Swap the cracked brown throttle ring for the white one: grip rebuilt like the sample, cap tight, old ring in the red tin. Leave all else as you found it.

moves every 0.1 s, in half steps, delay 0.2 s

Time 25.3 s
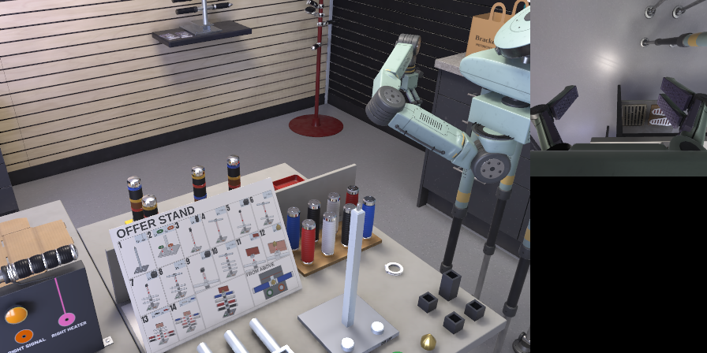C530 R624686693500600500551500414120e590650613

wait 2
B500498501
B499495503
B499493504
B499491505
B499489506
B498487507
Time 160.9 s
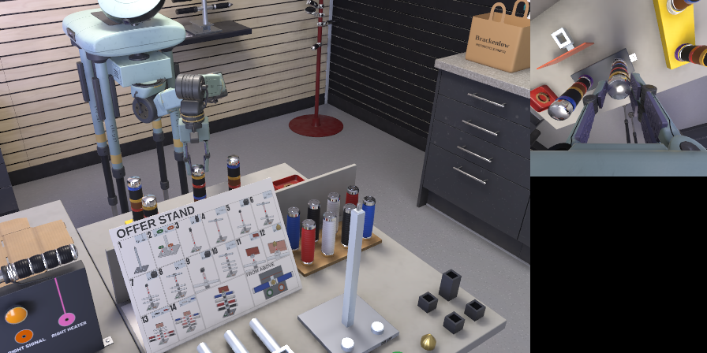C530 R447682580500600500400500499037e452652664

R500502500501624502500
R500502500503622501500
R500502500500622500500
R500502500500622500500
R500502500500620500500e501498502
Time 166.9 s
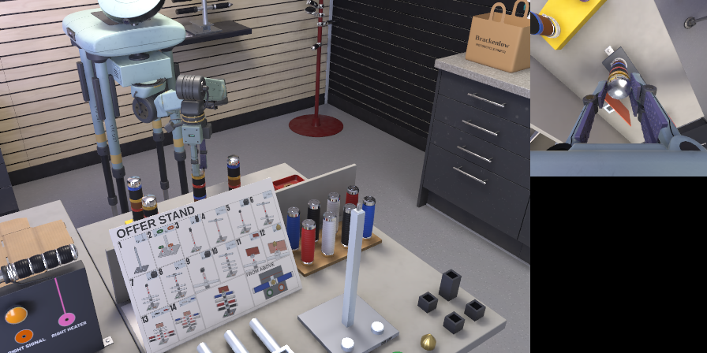C530 R447682579500600500521500598037e453656663

R498500501502620499500
R500500500502612499500
R500500500502570499500
R500500500500528500500
hold
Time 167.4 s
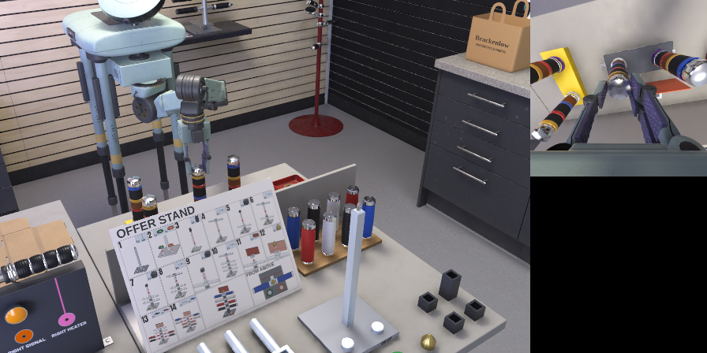C530 R447682580500600500596500526037e453657662

hold
R500500500500450500510
R500500500500400500500
R500500500502382499500
R500500500502380499500
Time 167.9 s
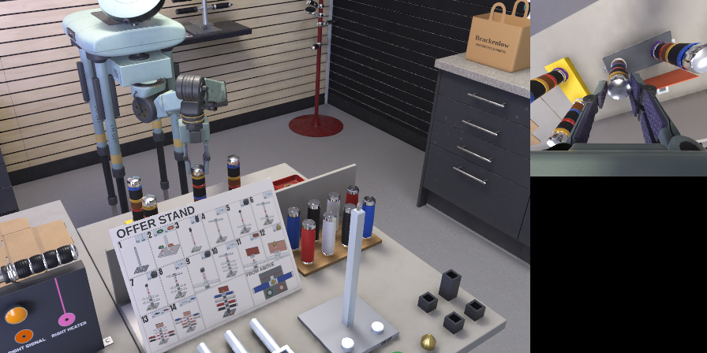C530 R447682580500600500596500529037e453657662

R500500500500380500500
R501500502499380498500
R501500502500380500500
R500500500498380501500
R502500499500380500500
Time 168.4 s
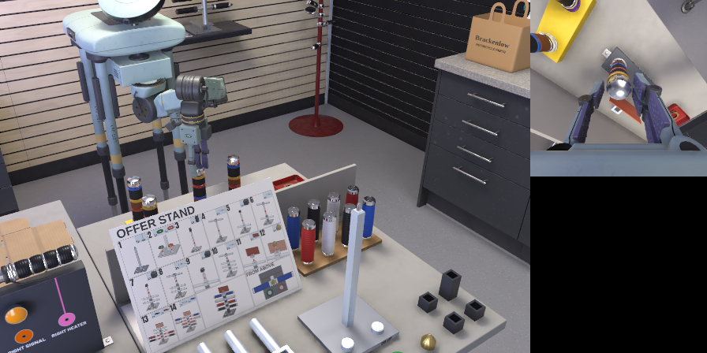C530 R447682580500600500517500599047e453654663

R500500500500380500500
R500500500500380500500
R500500500500380500500
R500500500500380500500
R500500500500378500500
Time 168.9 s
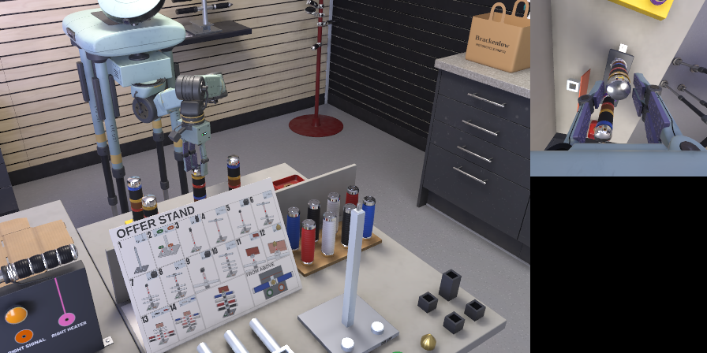C530 R447682580500600500419500558047e452651665

R500500500500378500500
R500500500500380500500
R500500500500380500500
R500498500500380500500
R500500500500378500500
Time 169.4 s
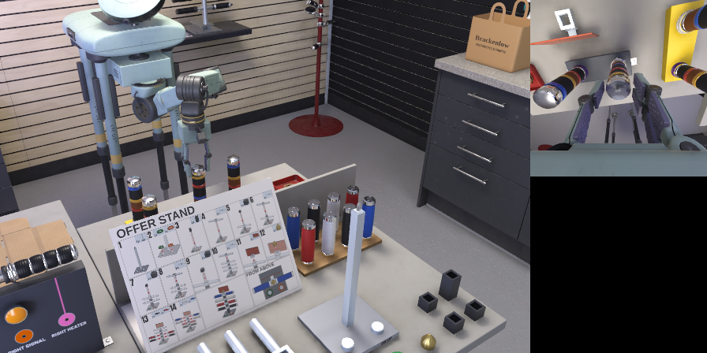C530 R447683580500600500413500451047e451647666

R500500500500378500500e498494501
R500500500500380500500
R500500500500380500500e500498500
R498498501500382500500e503506498
R500500500500394500481
